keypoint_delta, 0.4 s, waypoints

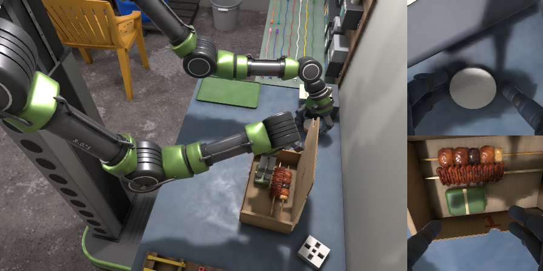R 155 806 511, -11 99 -7, -26 -10 -96, 84, tips 0 -51 145, 12 50 146, -12 50 147. L 359 882 718, 1 100 0, 73 -1 -68, 69, tips 0 44 145, 12 -43 146, -12 -42 146. Base. Camera 1684, -3 79 61, 100 4 0

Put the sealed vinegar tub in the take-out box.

R500499500500500503498498495t500500500i500501500m500501500 L500500500502501496496501502t500500500i500500500m500500500 B500500500
